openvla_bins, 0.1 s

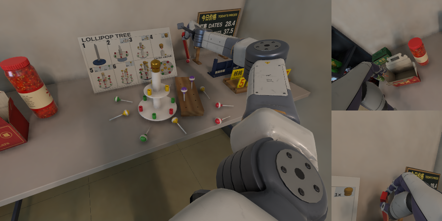R 101 -407 865, -36 3 93, 27 -95 14, 4, tips 15 35 124, 15 63 125, 7 45 63, -10 43 56, -22 42 51. L -482 -95 233, 0 75 67, 75 44 -50, 96, tips 15 12 123, 21 -106 124, 4 -106 125, -13 -107 122, -28 -104 102. Base. Head -48 42. Camera 477, 0 -75 -66

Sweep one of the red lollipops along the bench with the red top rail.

129 130 125 128 125 127 0 128 128 128 128 128 128 128 128 128 128 128 128 128 128 128 128 128 128 128 128 128 255 128 128 128 128 128 128 128 128 128 128 128 128 128 128 128 128 128 128 128 128
